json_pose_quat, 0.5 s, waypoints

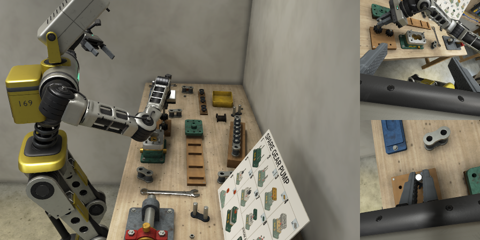R 475 186 110, 15 59 -79, 97 -25 0, 11. L 220 272 349, 54 -70 -47, -59 -71 37, 110. Base. Camera 169 -1272 826, 23 85 -47, 97 -24 2
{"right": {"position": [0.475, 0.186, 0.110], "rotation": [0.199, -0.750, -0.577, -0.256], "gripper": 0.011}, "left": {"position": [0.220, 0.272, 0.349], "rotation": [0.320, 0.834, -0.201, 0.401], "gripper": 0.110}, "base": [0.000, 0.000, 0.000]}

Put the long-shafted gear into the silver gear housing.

{"right": {"position": [0.457, 0.145, 0.177], "rotation": [0.201, -0.749, -0.576, -0.256], "gripper": 0.000}}
